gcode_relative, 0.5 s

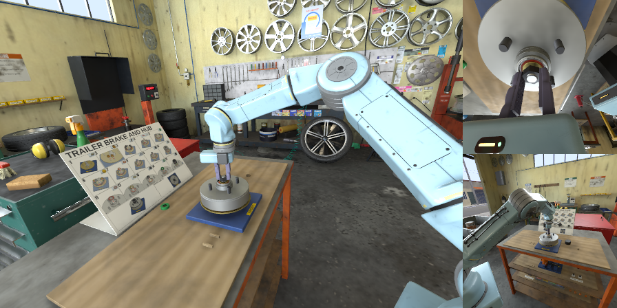R 656 33 138, 0 0 -100, -73 -69 0, 22. Base. Camera 137 382 451, 76 -55 -36, -61 -79 -8

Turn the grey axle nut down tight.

G91 G1 X-2.2 Y9.3 Z-0.1 A-0.3 B0.3 C-51.5 S10.4
